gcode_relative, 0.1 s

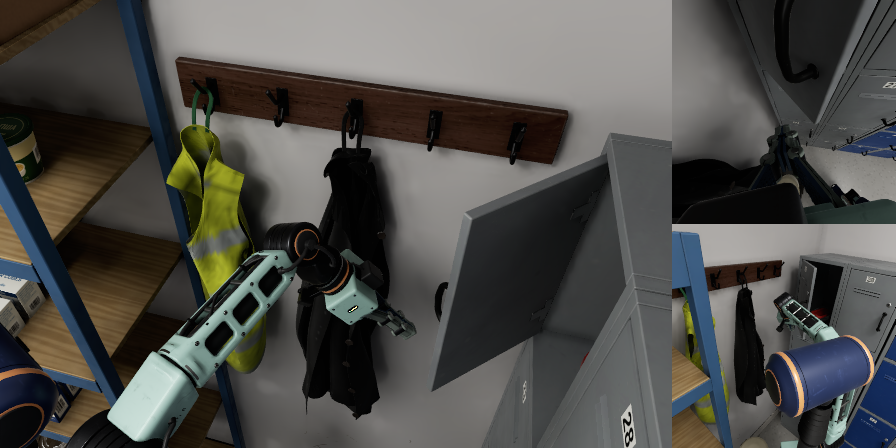R 526 80 1450, 58 -29 -76, -39 -92 6, 0. Camera 136 -359 2231, 36 64 -68, 87 -49 0

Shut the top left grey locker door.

G91 G1 X6.9 Y-4.9 Z-1.1 A-0.7 B-3.0 C-1.6 S0.5
